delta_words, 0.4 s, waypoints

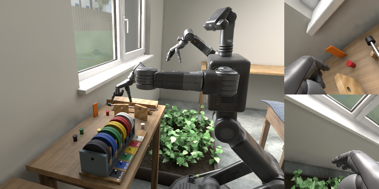R 253 230 1493, 0 100 0, -75 1 66, 96, tips 15 -12 123, 21 106 124, 4 106 125, -13 107 122, -28 104 102. L -124 416 1090, -7 97 -25, 100 7 1, 71, tips 15 12 123, 15 -105 124, 7 -43 74, -10 -41 65, -21 -39 59. Base. Camera 534, 0 33 94, 100 -1 0

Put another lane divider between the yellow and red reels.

R right 0 L right 1 down 35 near 1 close 1t500500500i500500500m500500500r500500500l500500500 B500500500
